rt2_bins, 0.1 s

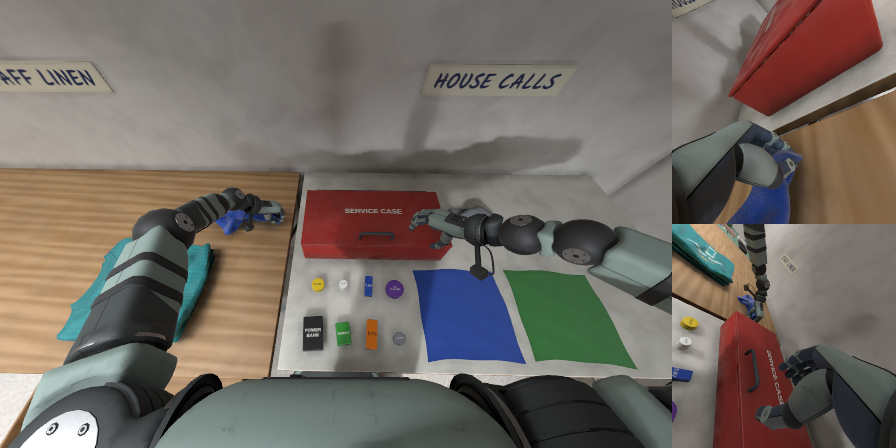R 428 -219 1032, 18 19 -97, 66 70 26, 52, tips 12 7 104, 18 72 105, 3 72 105, -11 73 102. L 625 221 818, 1 0 -100, -53 85 -1, 0, tips 14 -38 101, 17 -50 105, 4 -49 104, -11 -46 103. Base. Head 0 55. Camera 127 -1 1517, 57 0 -82, 0 -100 0

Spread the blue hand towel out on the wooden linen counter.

0 128 128 128 128 128 128 89 128 128 128 128 128 128 128 128 128 128 128 128 127 129 134 128 128 128 255 128 127 128 128 129 128 128 128 128 128 129 127 128 128 128 128 128
